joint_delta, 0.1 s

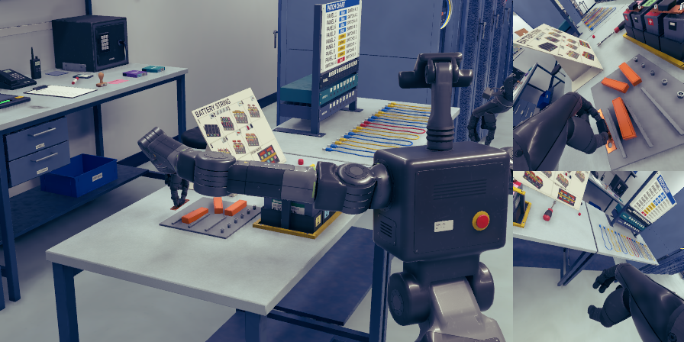R joints 119 89 -75 123 95 -87 25, 369 -368 205, 1 0 -100, 99 17 0, 32, tips 15 24 124, 24 71 126, 6 70 125, -10 40 66, -22 39 60. L joints 115 72 -112 60 128 -69 -59, 514 540 64, 0 0 -100, -76 65 0, 11, tips 15 -28 124, 15 -65 125, 6 -44 65, -10 -42 57, -21 -40 52. Torso joints 229. Base. Camera -1399 940 792, 90 -30 -31, -31 -95 0

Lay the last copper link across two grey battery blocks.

R500500500500500500500501t500500501i500500500m500500500r499500500l500500499 L554542514653426509630489t502478493i503520493m500499498r499499499l500500500 B500500500
